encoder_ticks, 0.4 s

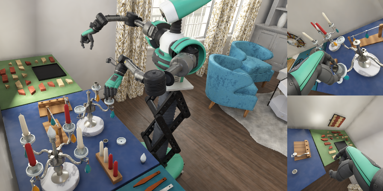R joints 109 67 -98 112 65 -86 80, 498 -302 415, 2 5 -100, 83 -56 0, 24, tips 15 20 124, 15 74 125, 6 44 74, -10 41 66, -22 40 59. L joints 81 39 -94 123 46 -107 125, 408 116 265, 4 -2 -100, -73 -69 -1, 20, tips 15 -22 124, 15 -72 126, 6 -43 74, -10 -40 66, -22 -39 60. Torso joints 405. Base. Camera 562 1089 891, -29 -80 -52, -95 29 9
3291,2807,932,3326,2784,1070,2958,24,15,20,124,15,74,125,6,44,74,-10,41,66,-22,40,59,2966,2493,984,3447,2576,829,3471,20,15,-22,124,15,-72,126,6,-43,74,-10,-40,66,-22,-39,60,405,0,0,2048

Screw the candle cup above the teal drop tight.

3291,2807,932,3326,2785,1070,2958,24,15,20,124,15,74,125,6,44,73,-10,41,66,-21,40,59,2968,2495,982,3448,2574,836,3460,13,15,-27,124,15,-65,126,6,-43,74,-10,-40,66,-21,-39,60,405,0,0,2048
